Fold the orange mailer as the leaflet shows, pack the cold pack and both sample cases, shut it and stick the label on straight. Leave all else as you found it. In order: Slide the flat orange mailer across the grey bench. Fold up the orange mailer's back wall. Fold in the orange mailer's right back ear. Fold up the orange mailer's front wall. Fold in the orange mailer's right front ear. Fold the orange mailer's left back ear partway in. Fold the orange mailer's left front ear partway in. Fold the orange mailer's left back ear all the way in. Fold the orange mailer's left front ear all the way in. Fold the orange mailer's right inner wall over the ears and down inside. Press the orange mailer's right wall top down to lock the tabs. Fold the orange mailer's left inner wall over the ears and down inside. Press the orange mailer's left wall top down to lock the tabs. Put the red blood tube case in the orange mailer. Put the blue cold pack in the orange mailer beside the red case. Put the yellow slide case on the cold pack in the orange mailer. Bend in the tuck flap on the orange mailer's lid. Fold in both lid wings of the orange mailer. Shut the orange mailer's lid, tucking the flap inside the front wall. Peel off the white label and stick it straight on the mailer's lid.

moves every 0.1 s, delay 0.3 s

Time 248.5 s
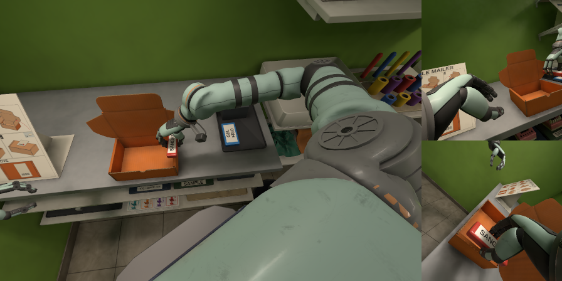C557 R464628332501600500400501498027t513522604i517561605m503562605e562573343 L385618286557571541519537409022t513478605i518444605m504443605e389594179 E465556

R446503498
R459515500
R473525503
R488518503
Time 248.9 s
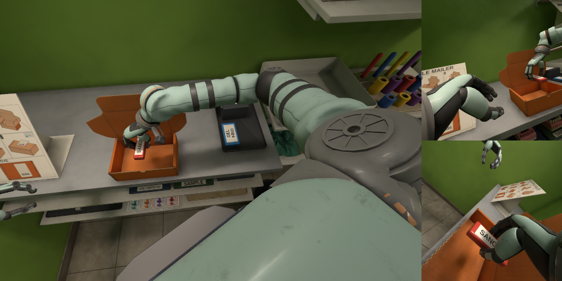C557 R439629331501600500400501498027t513522604i517561605m503562605e537579344 L385618286557571541519537409022t513478605i518444605m504443605e389594179 E465556

hold
hold
hold
hold
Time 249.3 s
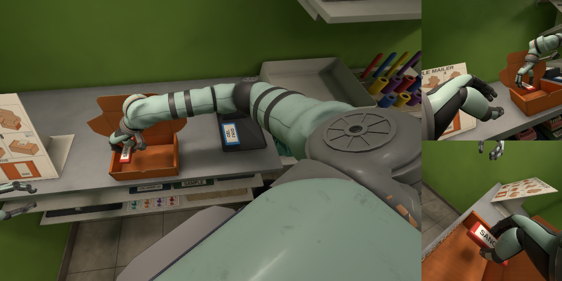C557 R428637332501600500400501498027t513522604i517561605m503562605e524583339 L385618286558571541519537409022t513478605i518444605m504443605e390593179 E465556

hold
R502499501
hold
hold
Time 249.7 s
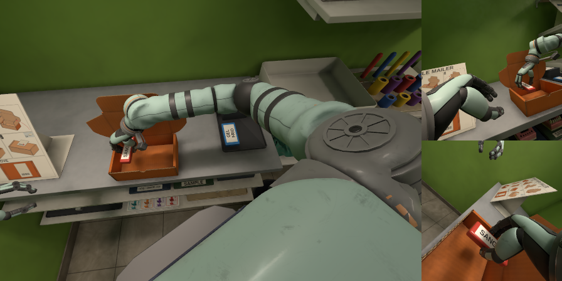C557 R428637332500600500400500498027t513522604i517561605m503562605e523583339 L385618286557571541519538409022t513478605i518444605m504443605e389594179 E465556

hold
R502516500
R501533501
R501536500
R501533500
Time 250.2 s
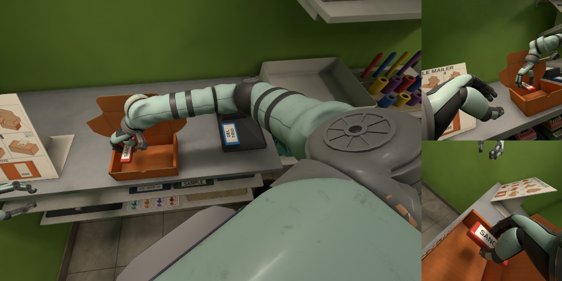C557 R428637332500600500400500498027t513522604i517561605m503562605e524583339 L385618286557571541519538409022t513478605i518444605m504443605e390594179 E465556

R502524500
R502515499t500512497i500492498m501496499
R501506500t500504500i500497500m500499500
Rt500499500i500501500m500501500
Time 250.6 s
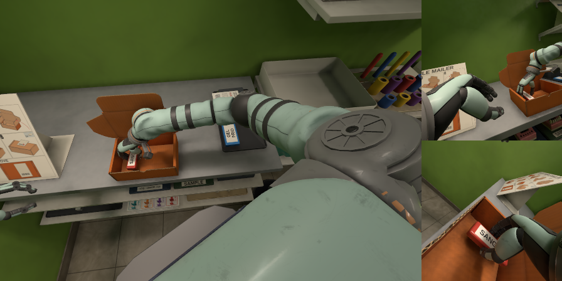C557 R428653333500600500400500498027t513522604i517561605m503562605e522590334 L385618286557571541519537409022t513478605i518444605m504443605e390594179 E465556

Rt500499500i500502500
Rt500499500i500502500m500502500
Rt500498500i500503500m500503500
Rt500493500i500506500m500506500
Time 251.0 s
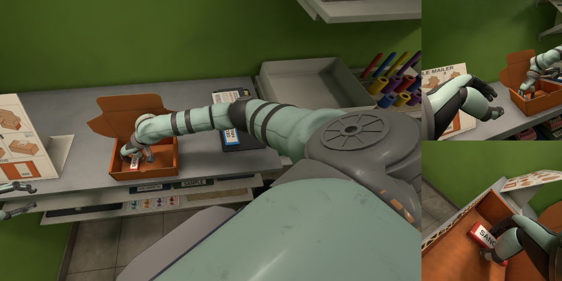C556 R428657333500600500400500498030t513520604i517562605m503563605e521592333 L385618286557571541519538409022t513478605i518444605m504443605e389594179 E465556

Rt500492500i500507500m500507500
Rt500494500i500507500m500506500
Rm500504500
Ri500503500
hold
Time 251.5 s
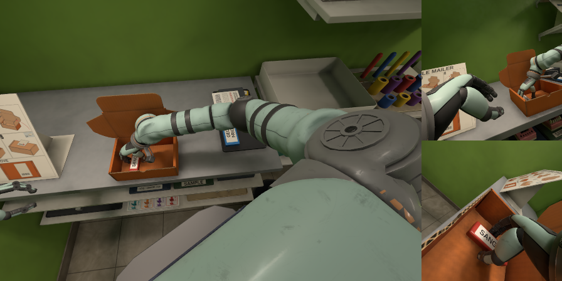C557 R428657333500600500400500498043t513513604i517567605m503569605e521592333 L385618286557571541519538409022t513478605i518444605m504443605e389594179 E465556

hold
Ri500499500
Ri500498500m501500501
Ri500497500
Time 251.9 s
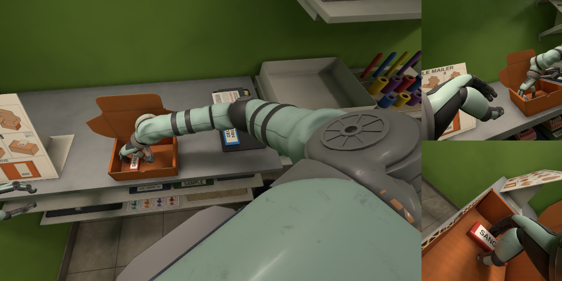C557 R428657333500600500400500498047t513511604i517571605m503571605e521592333 L385618286557571541519538409022t513478605i518444605m504443605e390594179 E465556

Rm501499501
hold
R502497500m500499500
R502487500m500499500
R501475499m499498500
R502462500m499498499
R504455500t500496500i500503500m500501499
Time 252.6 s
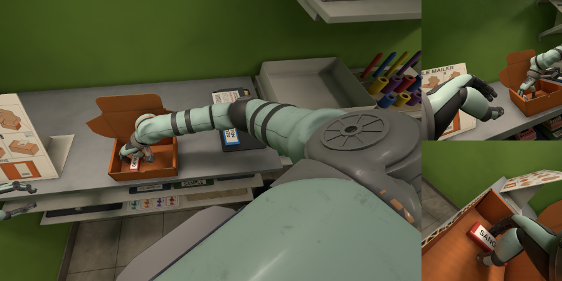C557 R428657333500600500400500498046t513511604i517568605m504570606e522592333 L385618286557571541519538409022t513478605i518444605m504443605e390594179 E465556

R516461499501500500500t500491500i500508500m500508500
R529472499502499500500t500486500i500514500m500514500
R540483499502498500500t500488500
R549490498503498500500
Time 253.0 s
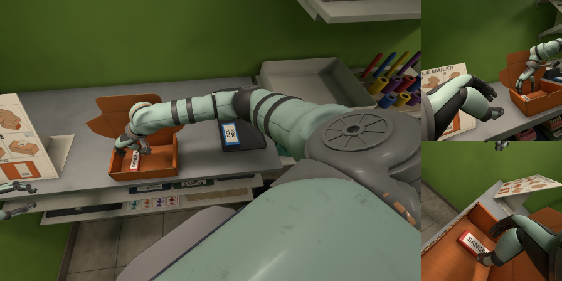C557 R429642333500600500400500498045t513511604i517569605m503569605e524586338 L385618286558571541519538409022t513478605i518444605m504443605e390594179 E465556

R552492498503497500500t500497500
R552492499503497500500
R551494501503498500500
R550496504503498500500
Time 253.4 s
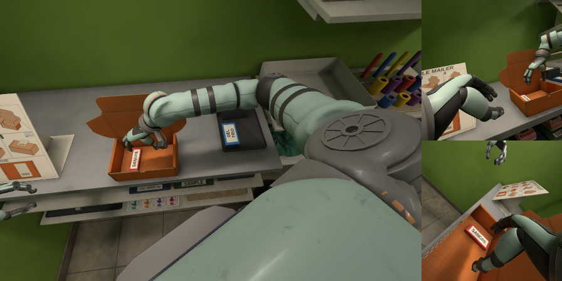C557 R445633332499600505400500496073t513497604i517582605m503582605e540581343 L385618286558571541519538409022t513478605i518444605m504443605e390594179 E465556

R548498510503498500500
R546500516503498499500
R544503521502498499500
R544504525502498500500
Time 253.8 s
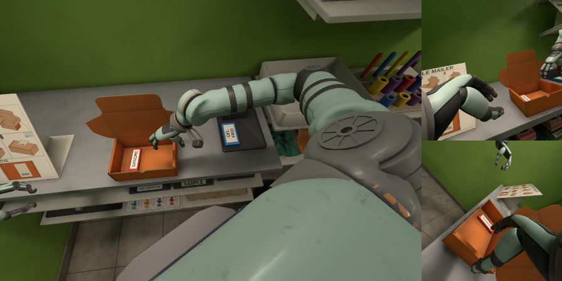C557 R466631333498599510400499492074t513496604i517582605m503582605e562575342 L385618286557571541519538409022t513478605i518444605m504443605e389594179 E465556

R544504526503498500500
R543504526503499500500
R542504526502499500500
R542504526503498500500
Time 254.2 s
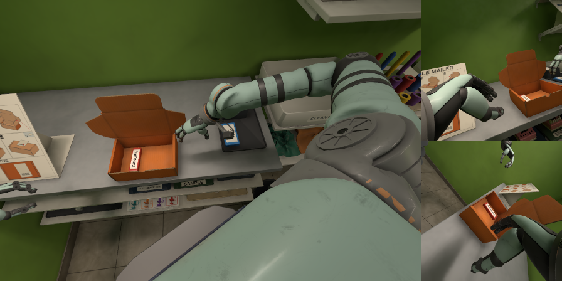C557 R486632342498599514401499489074t513496604i517582605m503582605e579564338 L385618286557571541519538409022t513478605i518444605m504443605e389594179 E465556

R542504526503498500500
R539506524503499499500
R528514516502499499500
R515520508501499500500
